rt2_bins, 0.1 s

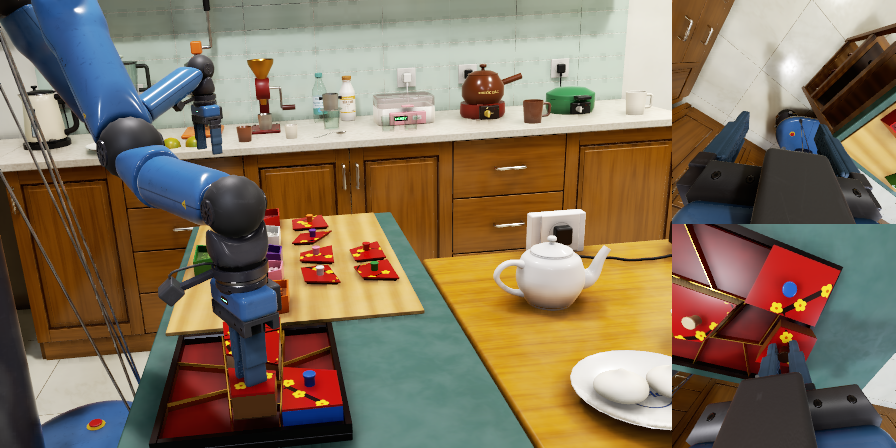R 104 -781 88, 0 0 -100, -2 -100 0, 17. L 555 298 167, 0 0 -100, 0 -100 0, 94. Base. Camera -232 -1492 531, 53 79 -31, 82 -57 -5

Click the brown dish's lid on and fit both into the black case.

0 128 128 122 128 128 128 255 128 128 128 128 128 128 0 128 128 128
